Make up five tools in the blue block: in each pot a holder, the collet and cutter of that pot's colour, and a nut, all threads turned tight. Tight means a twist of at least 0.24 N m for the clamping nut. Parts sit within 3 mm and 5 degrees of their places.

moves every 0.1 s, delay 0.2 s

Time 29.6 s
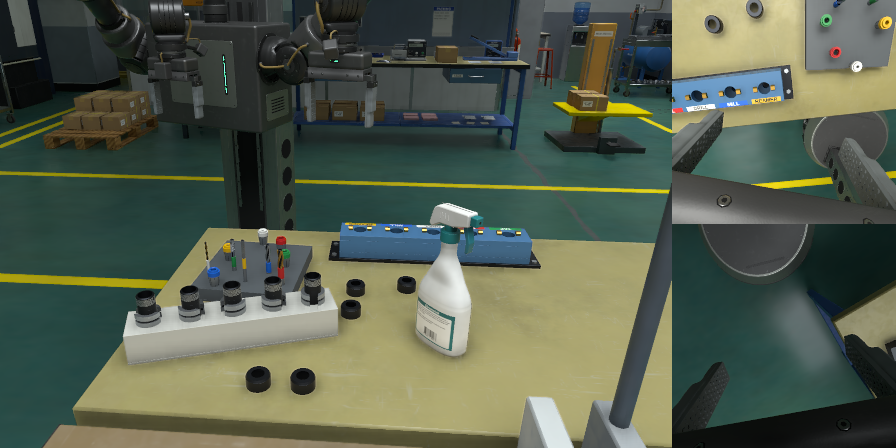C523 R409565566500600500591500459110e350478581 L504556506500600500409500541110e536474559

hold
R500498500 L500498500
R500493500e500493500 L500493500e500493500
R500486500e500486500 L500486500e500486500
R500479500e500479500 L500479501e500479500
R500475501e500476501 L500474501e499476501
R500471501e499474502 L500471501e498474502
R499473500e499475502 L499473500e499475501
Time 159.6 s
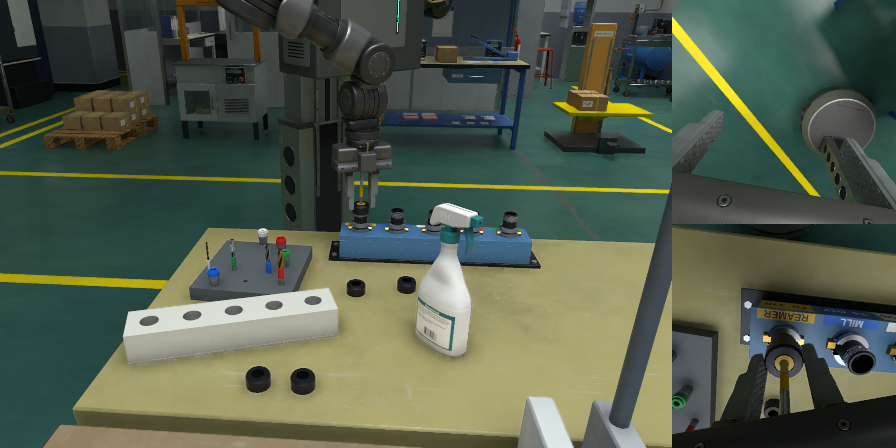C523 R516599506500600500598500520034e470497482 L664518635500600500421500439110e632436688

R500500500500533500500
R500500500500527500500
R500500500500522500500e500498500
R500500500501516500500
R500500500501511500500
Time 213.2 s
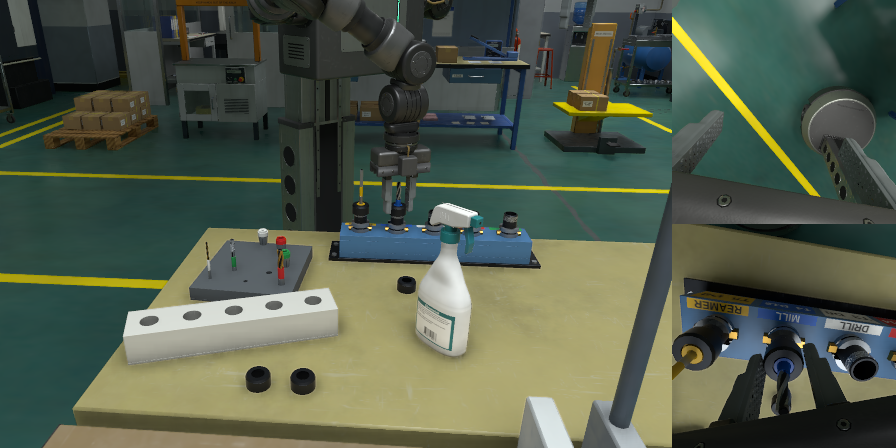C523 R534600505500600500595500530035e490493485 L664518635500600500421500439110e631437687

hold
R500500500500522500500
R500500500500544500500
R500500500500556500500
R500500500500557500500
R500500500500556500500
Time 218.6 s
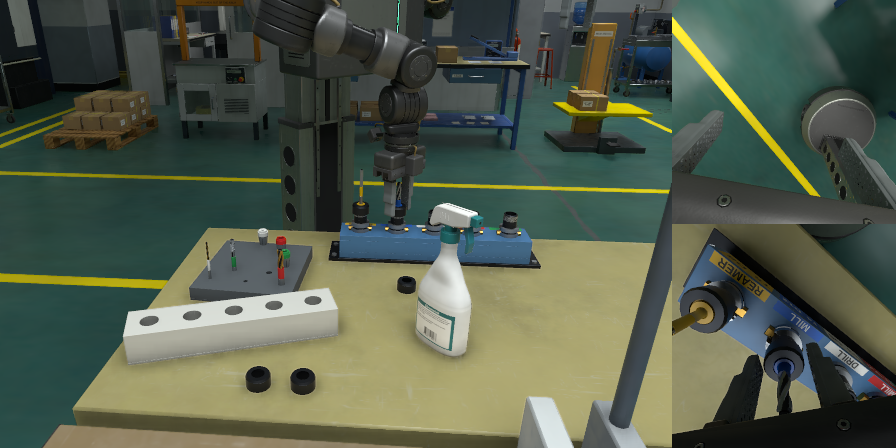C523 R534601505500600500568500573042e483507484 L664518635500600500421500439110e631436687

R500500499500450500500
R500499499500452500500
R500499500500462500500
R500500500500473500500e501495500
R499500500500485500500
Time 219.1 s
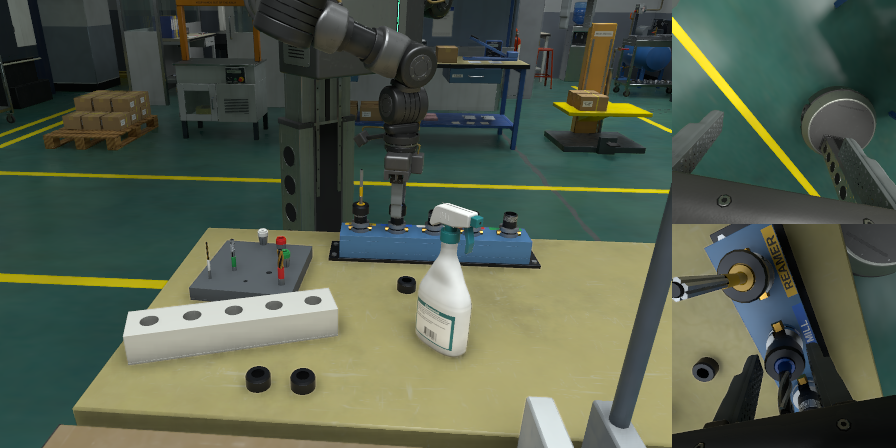C523 R534601504500600500510500600042e484504484 L664518635500600500421500439110e631436688

hold
hold
R500500500500501500482
hold
hold
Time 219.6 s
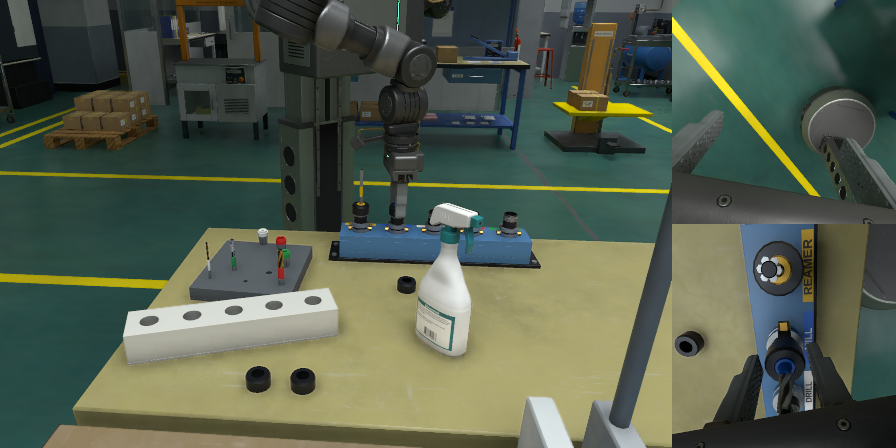C523 R534601504500600500491500600042e485503484 L664518635500600500421500439110e631436688

hold
hold
hold
R500500500500517500500
R500500500500534500500
R500500499500540500500e499504500
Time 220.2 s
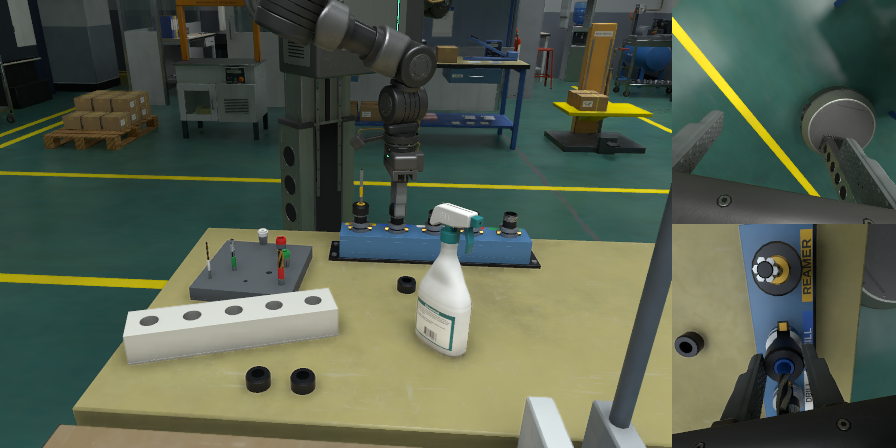C523 R534601504500600500493500600034e484504484 L664518635500600500421500439110e631436688

R500500499500535500500
R500501499500525500500
R500501499500518500500
R499501499500511500500
hold
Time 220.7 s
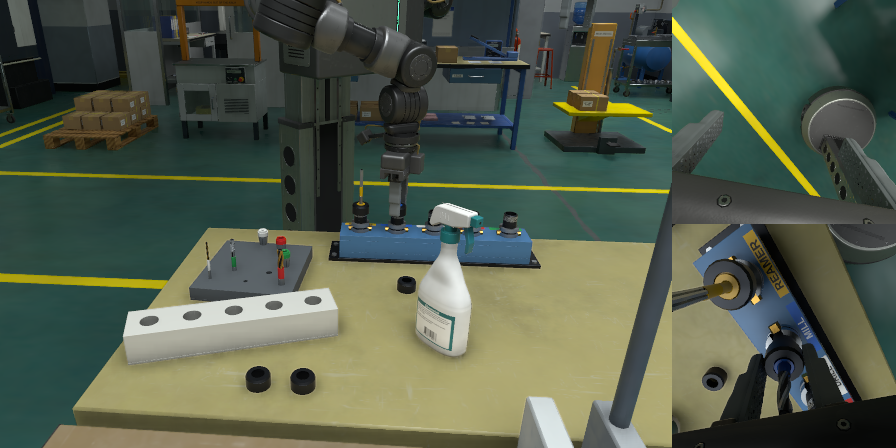C523 R534601504500600500544500590035e484506484 L664518635500600500421500439110e631436688

hold
R499500499500502500514
hold
hold
R500500500500501500500
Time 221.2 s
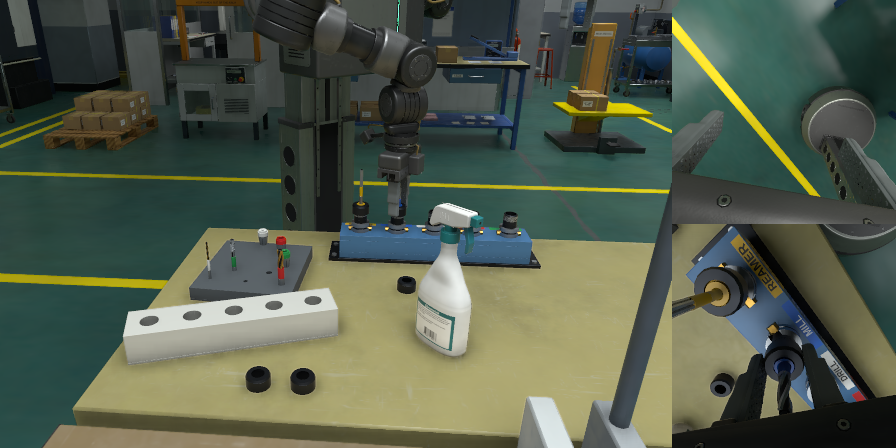C523 R534601504500600500549500587034e484506483 L664519635500600500421500439110e631436688

R500498500500499500500
R500488501500490500500
R500474500500479500500
R500458500500467500500e499462500
R498449500500459500500e498446502
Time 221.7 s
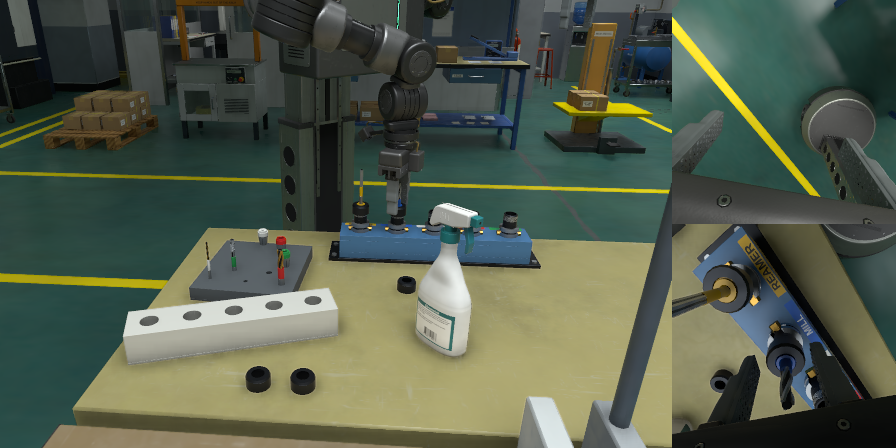C523 R534596504500600500538500593048e483502483 L664518635500600500421500439110e631436687

R489448501500455500500e489448503
R478455501500454500486e475459502
R461471500500453500500
R448487499500453500500
R442498499500454501500
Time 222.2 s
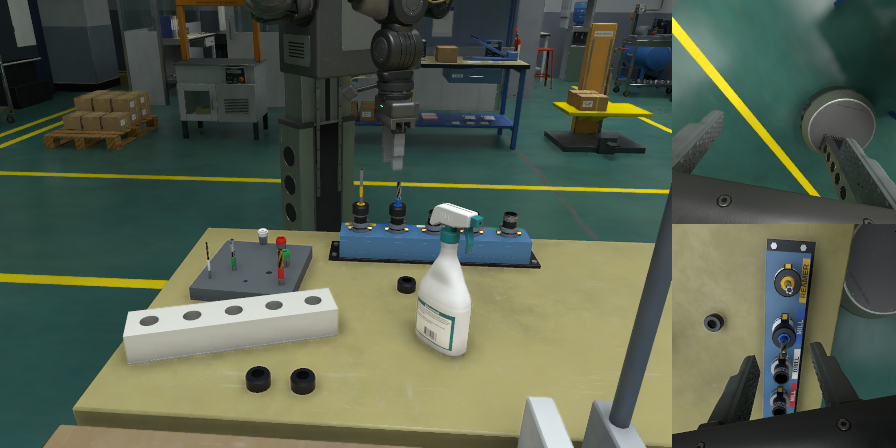C523 R526574504501600500463500593043e473481484 L664519635500600500421500439110e631436688

R441503500500453501500
R444510501500453500500
R446518501500453500500e445516507
R450527500500454501500e452522508
R452533500500453501500e455526510
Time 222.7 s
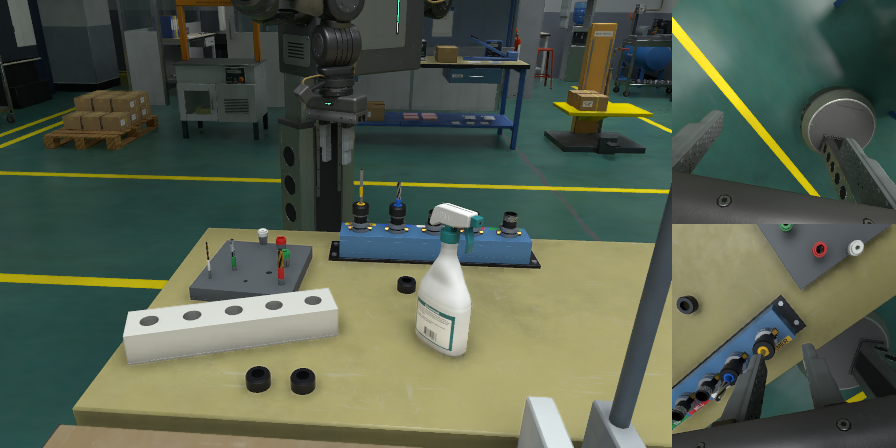C523 R498577504501600500407501537034e445485485 L664518635500600500421500439110e631436688

R454537500500453500500e455527513
R455536500499453500500e455526516
R458535500499453500500e457524519
R461534501500452500500
R470529500500453500500
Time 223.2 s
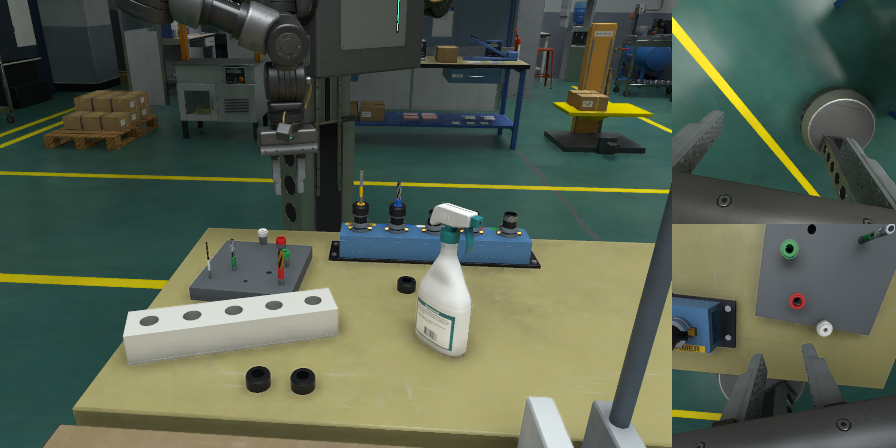C523 R475594505500600500409500458034e422498492 L664518635500600500421500439110e631436688

R478524500500455500500
R488518499499466500500
R495513499500478499500
R499506500500489499500
R499502501500496500500
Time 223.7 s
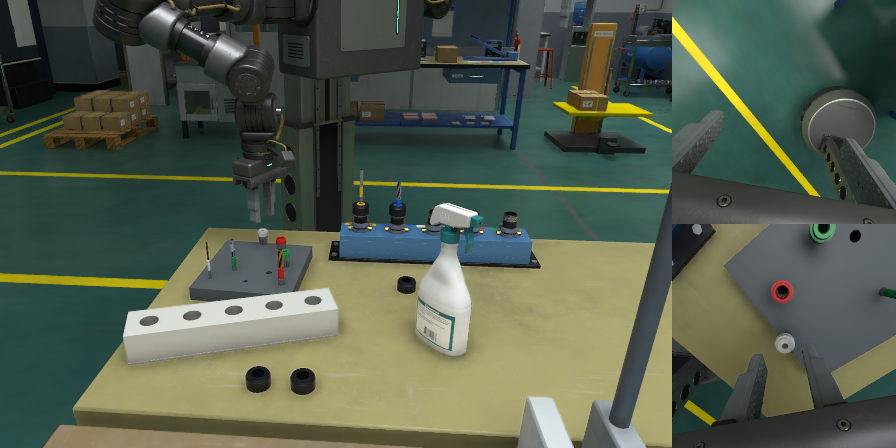C523 R465606504500600500453500412034e413504497 L664518635500600500421500439110e631436688

R500500500
hold
hold
R501503500
R501508499
R500514499
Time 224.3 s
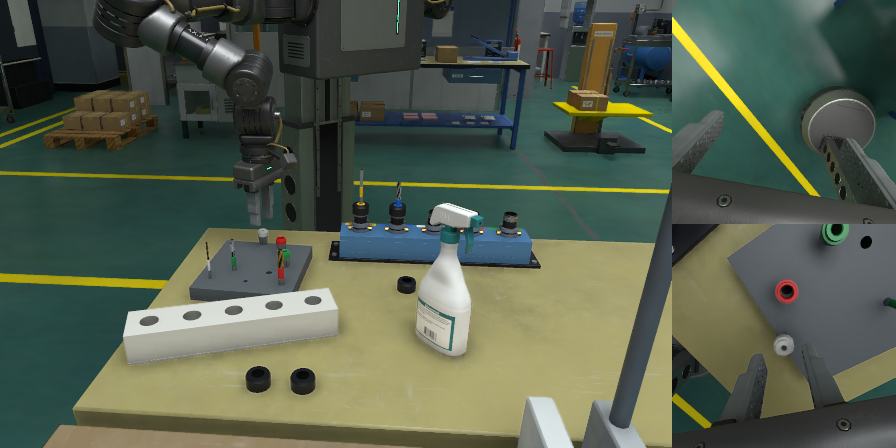C523 R465606504500600500456500410034e413504497 L664518635500600500421500439110e631436688

R500517500
R500514500
R500509500
R500504500
hold
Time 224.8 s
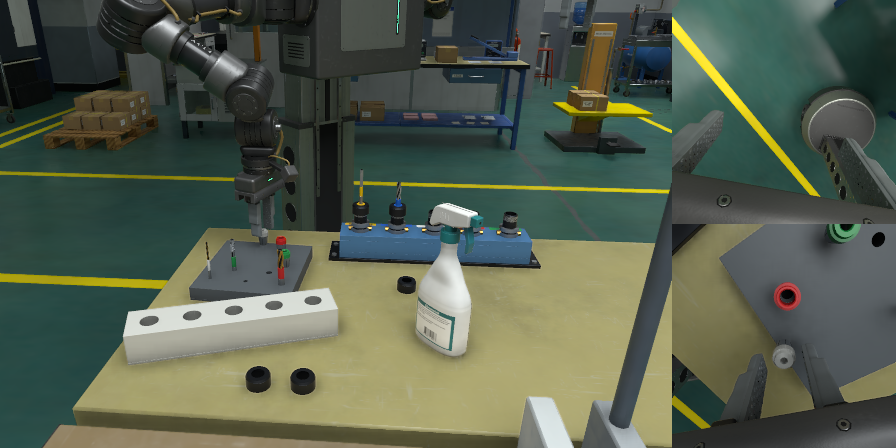C523 R465613504500600500456500410034e416507496 L664518635500600500421500439110e631436688

hold
R500500500500500500477
hold
hold
hold
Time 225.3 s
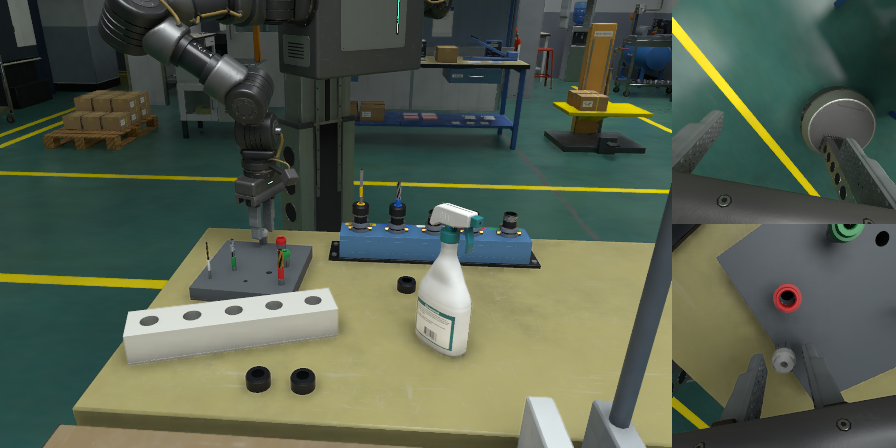C523 R465614504500600500456500410026e416508496 L664518635500600500421500439110e631436688

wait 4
R500496500
R500491500
R503482500
R508474500
R520465500
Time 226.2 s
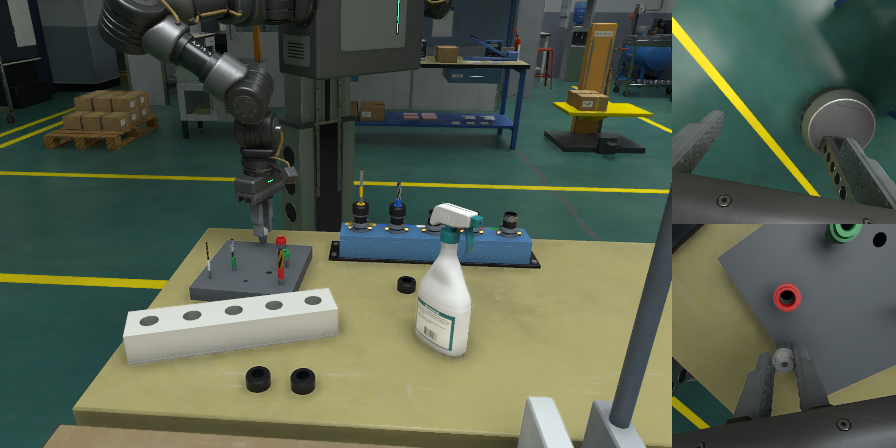C523 R465612504500600500456500410020e415506496 L664518635500600500421500439110e631436687

R531460500
R539459499
R543460499
R544461500
R543462500e547467485
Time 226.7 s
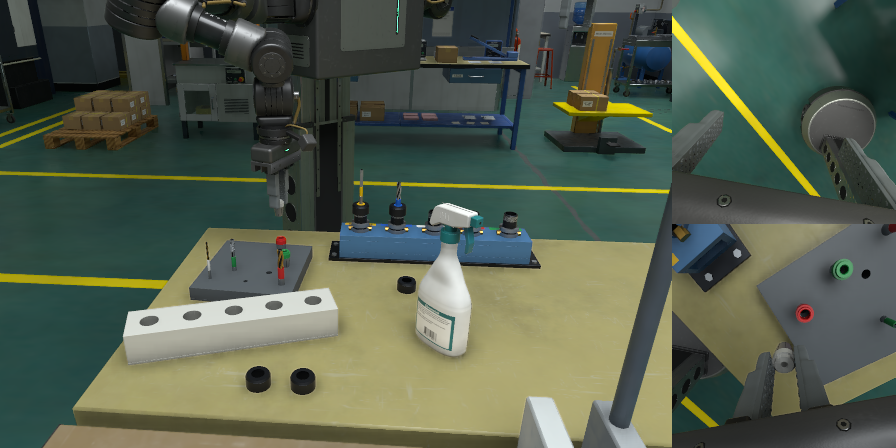C523 R478593504500600500456500410020e427498490 L664518635500600500421500439110e631436687

R543462500e546461489
R544461499e544462493
R546466499e544470496
R549471499e548469499
R553482499e554472501
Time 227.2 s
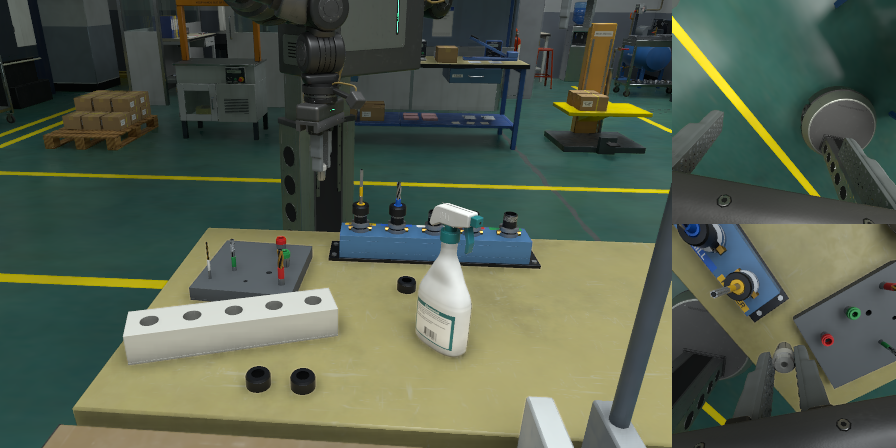C523 R500574504500600500456500410020e449482485 L664518635500600500421500439110e631436687

R556492499e556482502
R557503499e557496502
R557509499
R555516499
R552522499
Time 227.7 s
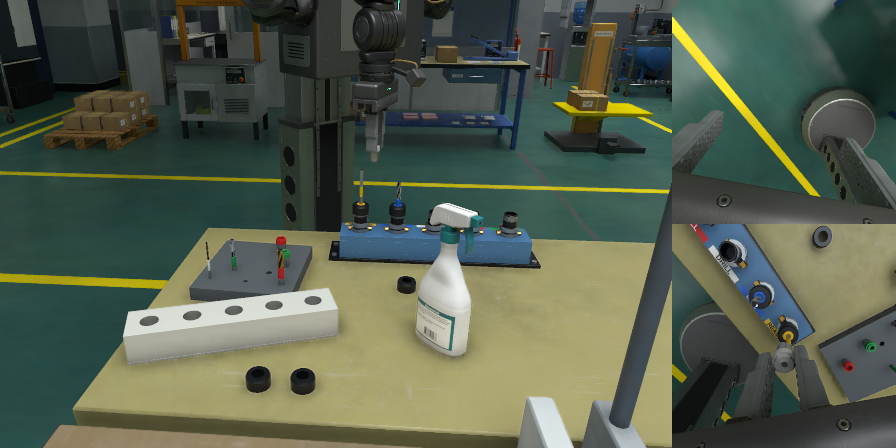C523 R527569503499600500456500410020e478475486 L664518635500600500421500439110e631436688

R545529499
R537533499
R526532499
R517528499
R508521499
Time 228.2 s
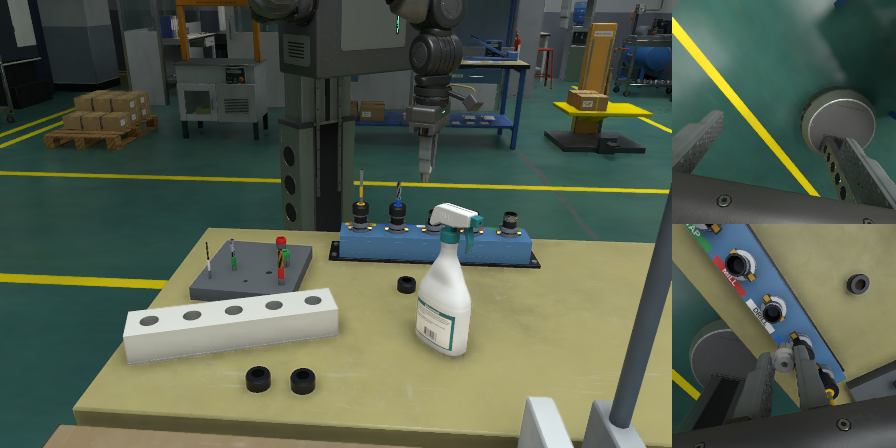C523 R550582503500600501456500410020e499486489 L664519635500600500421500439110e631436688

R503514500
R500506500
hold
hold
hold
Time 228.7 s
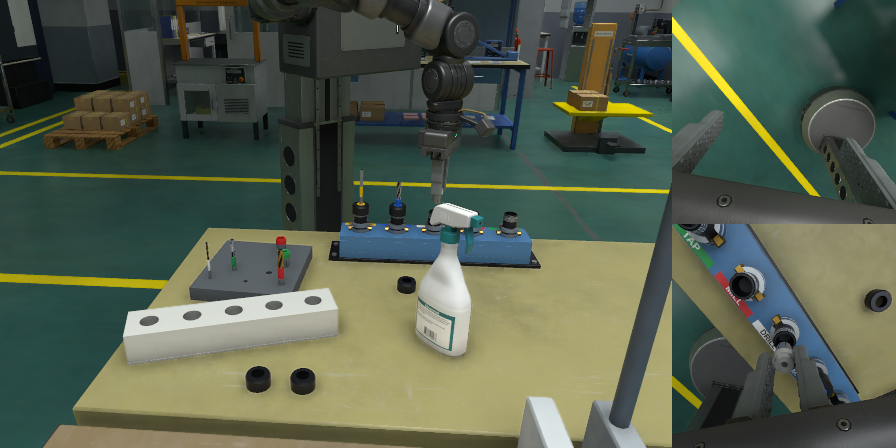C523 R554590503500600500456500410020e502491489 L664518635500600500421500439110e631436688

R499503500
R499507500
R499514500
R500517500
R500518500
R500515500
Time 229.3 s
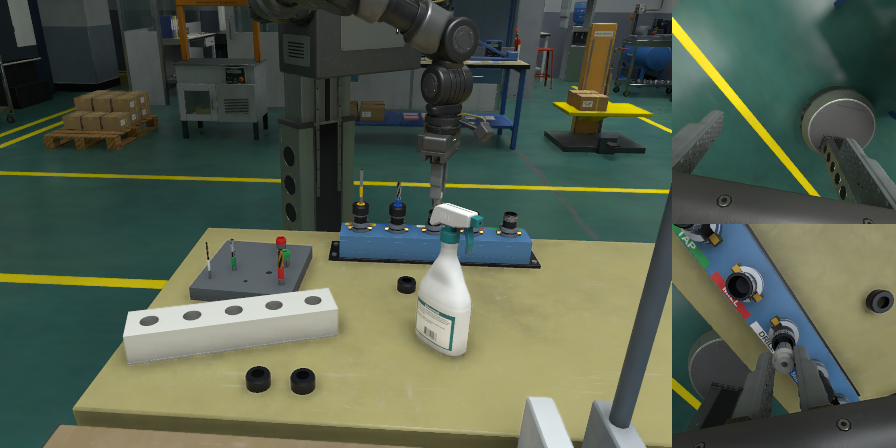C523 R553594503500600500456500410020e503494489 L664518635500600500421500439110e631436688

R499511500
R499506500
R500503500
hold
hold
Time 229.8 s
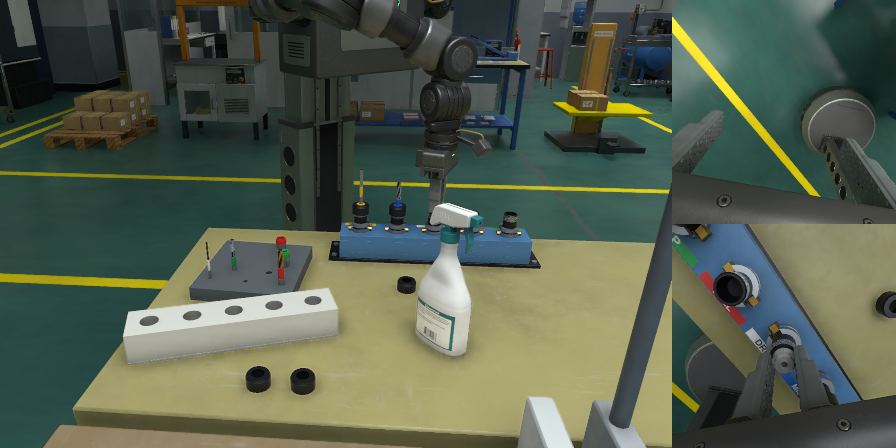C523 R554599503500600500456500410020e503498490 L664518635500600500421500439110e631436688

R500501500499500500514
hold
R500500500500500500500
hold
R500498500
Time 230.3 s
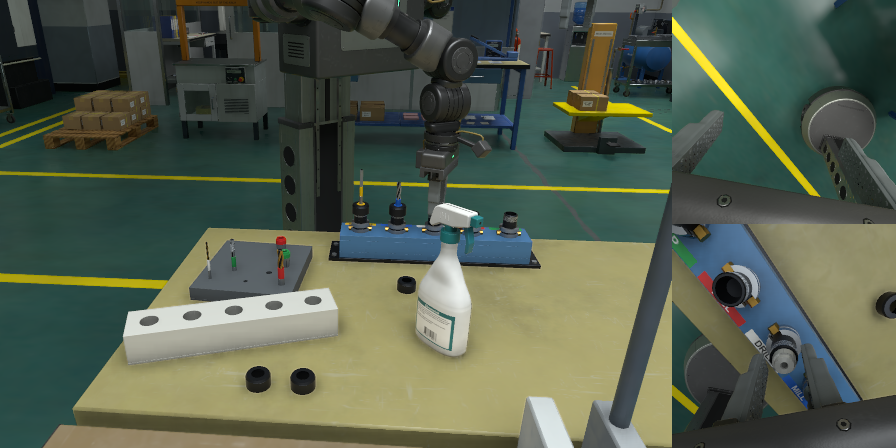C523 R554600503500600499456499410034e504498490 L664518635500600500421500439110e631436688

R499490500
R499480500
R496468499
R490461497500500500487
R475462492
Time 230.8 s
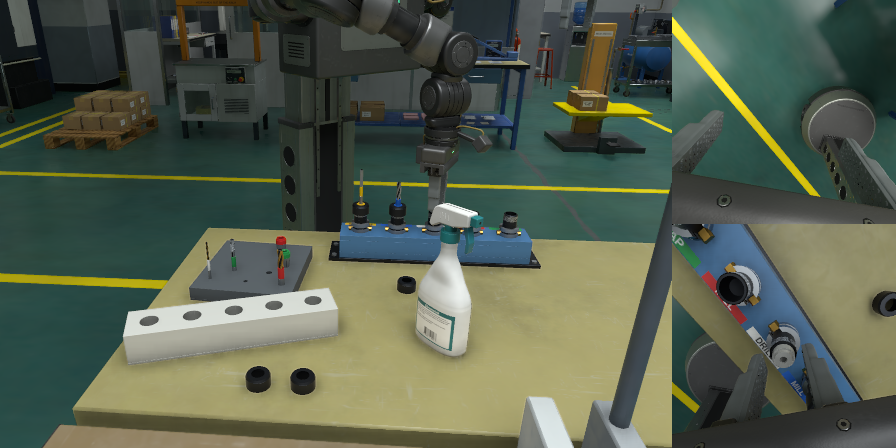C523 R553595503500600500456500410034e502493489 L664518635500600500421500439110e631436688

R460468488
R449480484
R444492482
R442501481
R442504481e441502495
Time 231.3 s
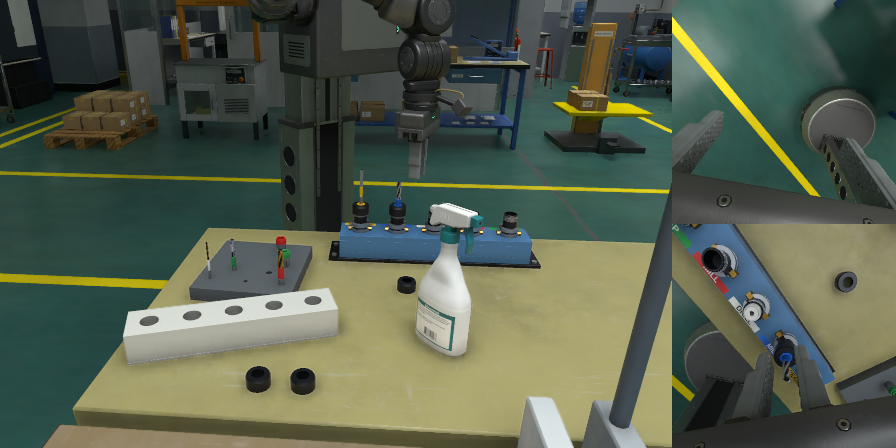C523 R537579497500600499456500410021e480484484 L664518635500600500421500439110e631436688

R444506482e444502499
R443507482e442504502
R443508483e442508505
R442509482e444509509
R442510482e444510512
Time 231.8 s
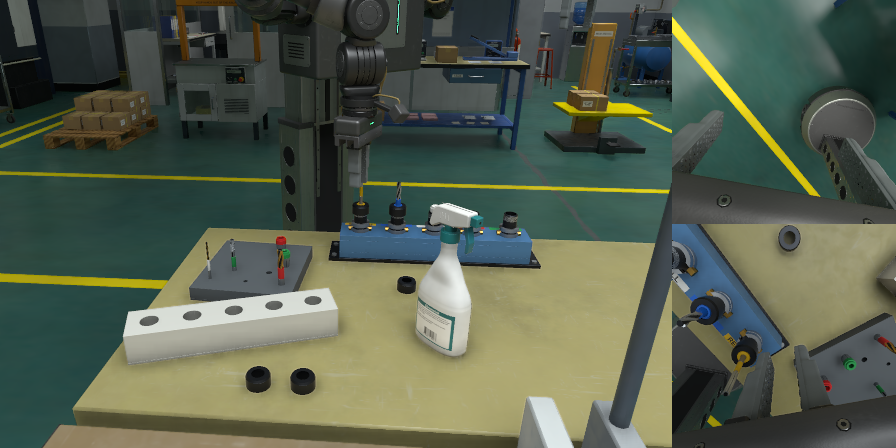C523 R508582488500600500456500410021e450486484 L664518635500600500421500439110e631436688

R443509481e446510515
R442508481e446510519
R443509482e450511521
R444509482e452516523
R444508482
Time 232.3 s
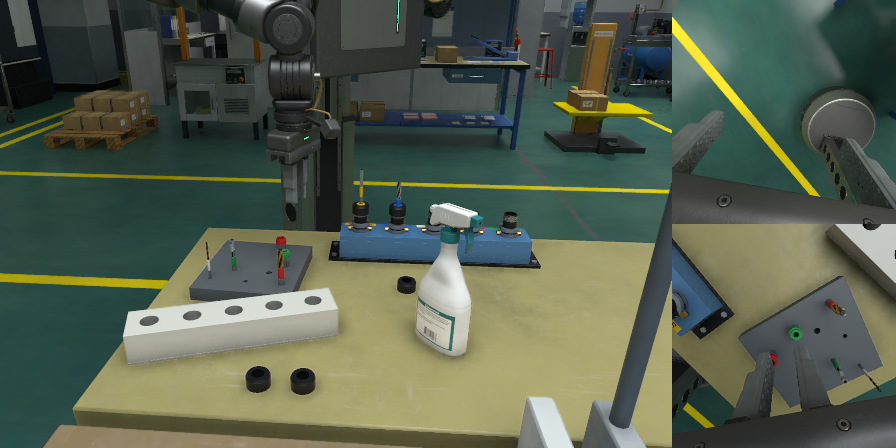C523 R479586479500600500456500410021e423491492 L664519635500600500421500439110e631437688

R445509483
R449509483
R457511486
R468512490
R481512494
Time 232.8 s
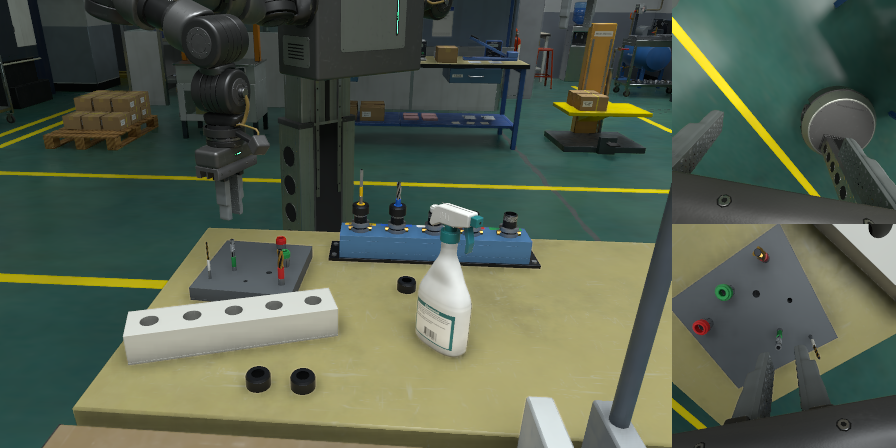C523 R454590471500600500456500410021e407497501 L664518635500600500421500439110e631437687

R491510497
R498506499
hold
R500500500
hold
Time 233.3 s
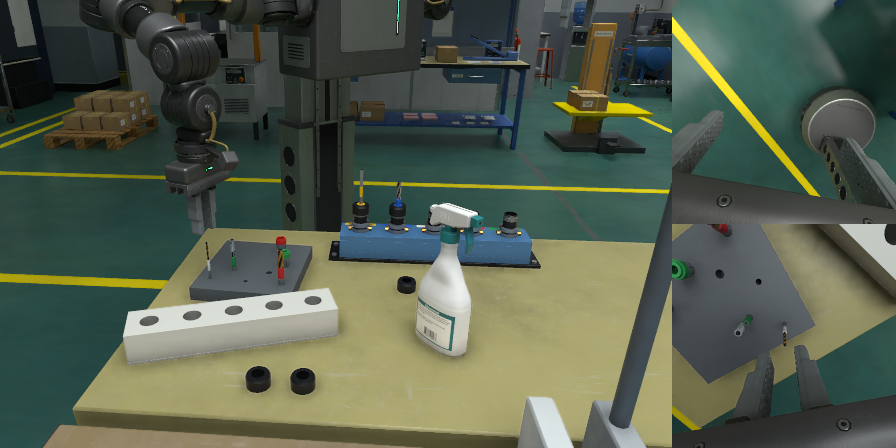C523 R444596468500600500456500410021e404500504 L664518635500600500421500439110e631437687

hold
R501502498
R503505497
R502507498
R501508499
R500512500
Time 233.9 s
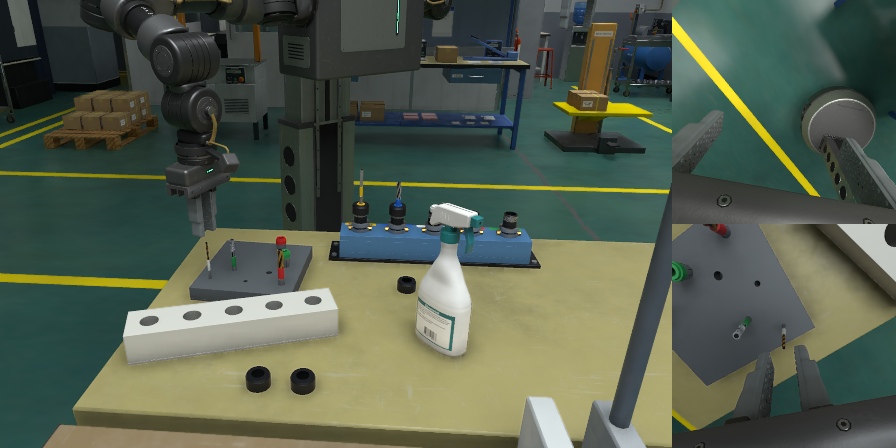C523 R445597467500600500456500410021e405500503 L664518635500600500421500439110e631437687

R500517501e503508497 Le501500500
R500524500
R499529500
R500527499
R500522500
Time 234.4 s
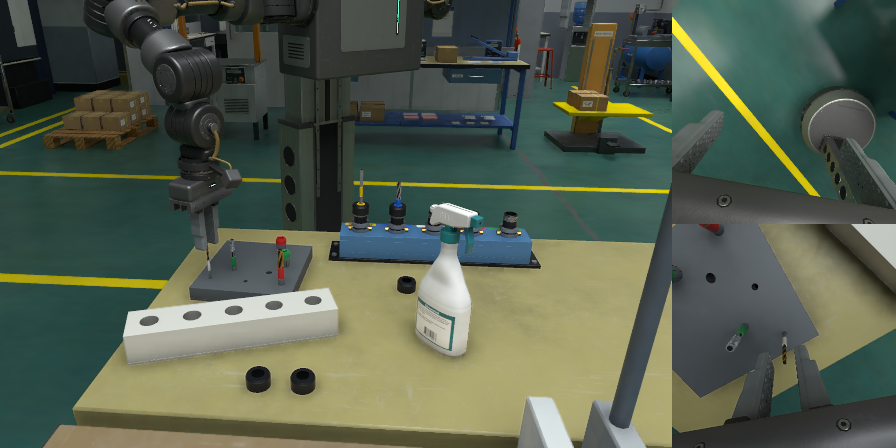C523 R445606467500600500456500410021e408503501 L664518635500600500421500439110e631437688

R500515500
R500510501
hold
hold
hold
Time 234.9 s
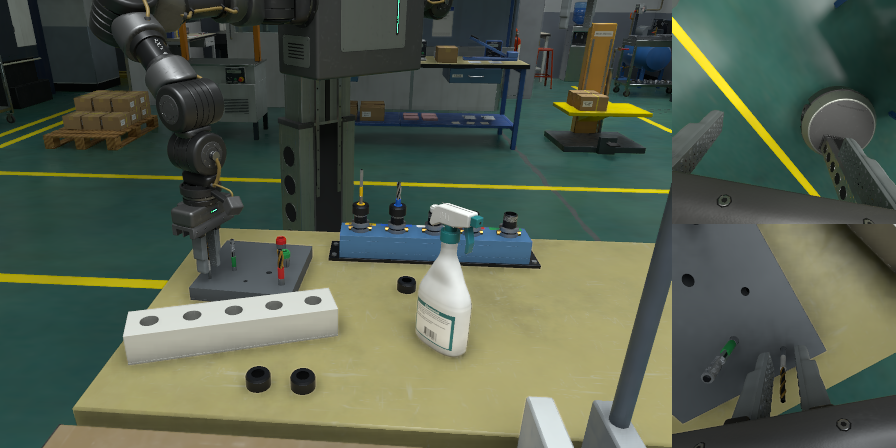C523 R445615467500600500456500410021e411506499 L664518635500600500421500439110e631437688

R500500500500500500479
hold
hold
hold
hold
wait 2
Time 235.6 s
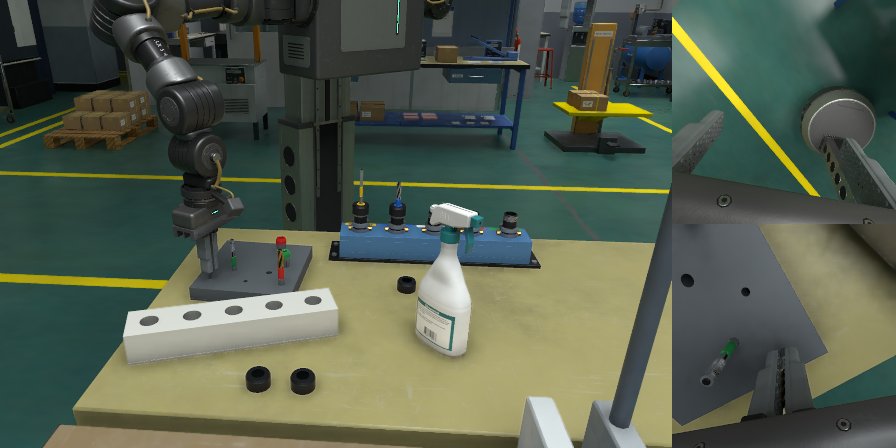C523 R445615467500600500456500410004e411506499 L664518635500600500421500439110e631437688

hold
R500490500
R500480500
R500468500
R500460500
R505453502
R512451504
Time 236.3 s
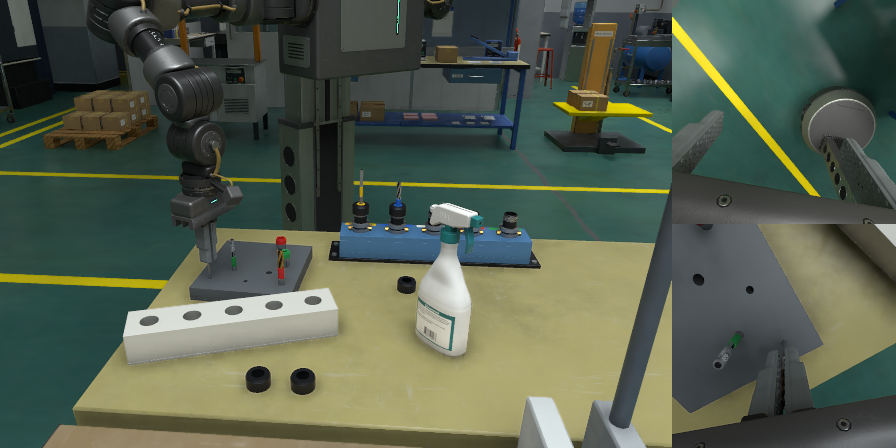C523 R445606467500600499456500410004e406503502 L664518635500600500421500439110e631437688

R523452507
R532457510
R543467514
R550476516e528482480
R553484517e536478477
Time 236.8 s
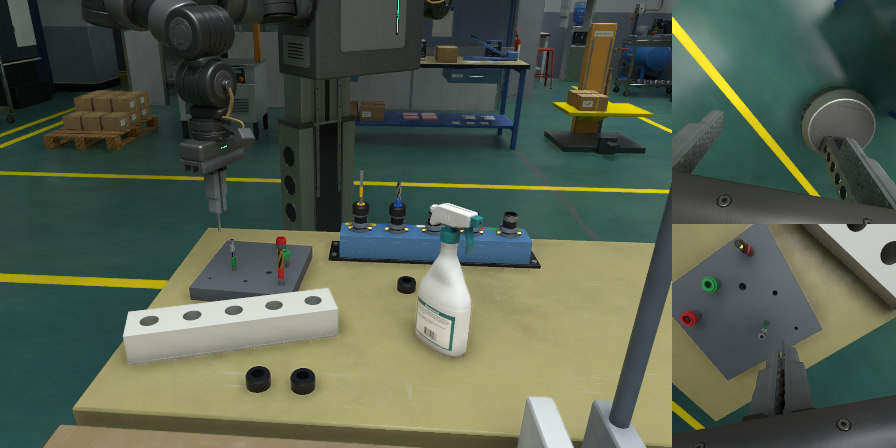C523 R453585470500600499456499410004e406499503 L664518635500600500421500439110e631437688

R554486517e539474478
R554488518e542478479
R553488518e544482481
R554488518e547484482
R554488518e551477486
